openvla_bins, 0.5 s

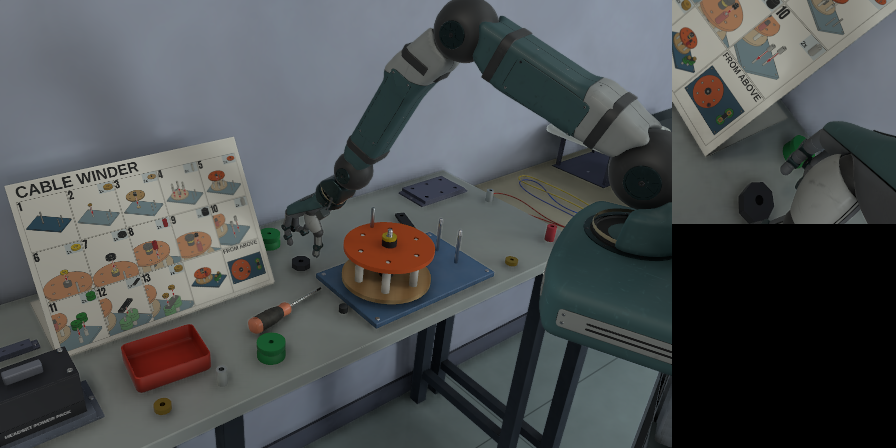R -72 46 1388, -3 87 49, -79 -32 52, 37, tips 15 11 124, 15 82 126, 7 43 74. Base. Camera 787, 3 -87 -49

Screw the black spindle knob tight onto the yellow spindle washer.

127 133 131 128 128 128 98 128 128 128 128 128 128 128 128 128 128 128 128
